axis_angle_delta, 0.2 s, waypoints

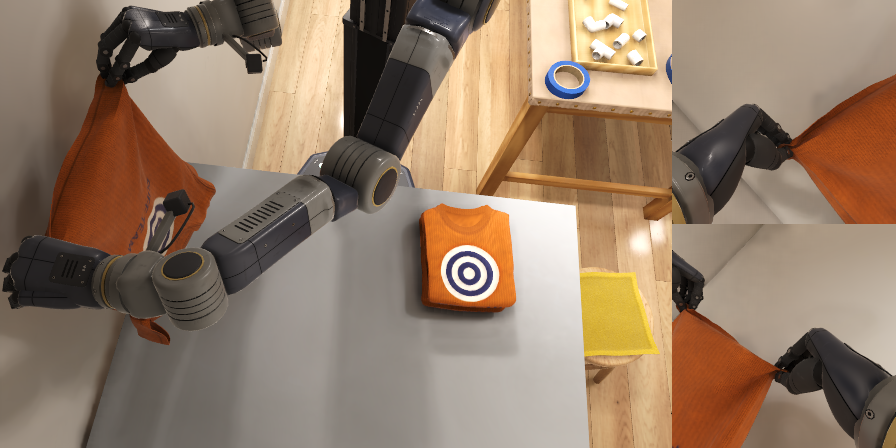R 436 -166 1300, 78 -41 -47, 41 -22 88, 0, tips 13 37 125, 21 51 126, 2 52 126, -12 48 122, -28 49 109. L 710 -45 1300, 27 -61 -74, -30 68 -67, 0, tips 13 -38 124, 21 -49 125, 5 -49 125, -13 -47 121, -28 -49 109. Base. Camera 666 375 1890, -32 -22 -92, -53 85 -1

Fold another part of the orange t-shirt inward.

right position: 0.0 0.0 0.0; gripper: 0.0; thumb: 0.8 4.7 -2.8; index: -0.4 -2.7 -1.4; middle: 0.3 -1.5 -0.9; ring: 0.0 -0.1 0.0; little: 0.0 0.0 0.0
left position: 0.0 0.0 0.0; rotation: 0.98 -0.18 0.05 0.1; thumb: 0.8 -4.4 -2.7; index: -0.4 2.6 -1.4; middle: 0.0 1.2 -0.7; ring: 0.0 0.0 0.0; little: 0.0 0.0 0.0
base: 0.0 0.0 0.0
